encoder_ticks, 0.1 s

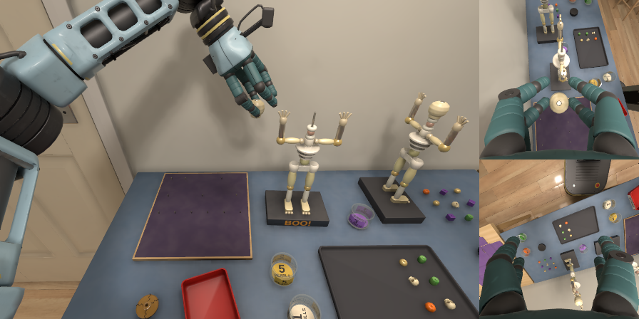R joints 163 45 -126 85 -45 115 124, 381 -281 377, 0 0 -100, 0 100 0, 112, tips 19 -66 131, 19 66 131, -19 66 131, -19 -66 131. L joints 115 40 -87 72 -54 86 -128, 548 130 302, 13 -56 -82, -97 -22 0, 26, tips 19 21 131, 19 -21 131, -19 -22 131, -19 22 131. Torso joints 527. Base. Head 20 37. Camera 135 29 481, 75 27 -61, 34 -94 0
3904,2562,610,3020,1540,3359,3463,112,19,-66,131,19,66,131,-19,66,131,-19,-66,131,3356,2503,1063,2866,1430,3032,596,26,19,21,131,19,-21,131,-19,-22,131,-19,22,131,527,0,0,2048,2274,2471

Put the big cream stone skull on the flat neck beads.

3904,2562,610,3021,1540,3359,3463,112,19,-66,131,19,66,131,-19,66,131,-19,-66,131,3436,2490,1021,2932,1359,2948,880,26,19,21,131,19,-21,131,-19,-16,130,-19,16,130,527,0,0,2048,2273,2472
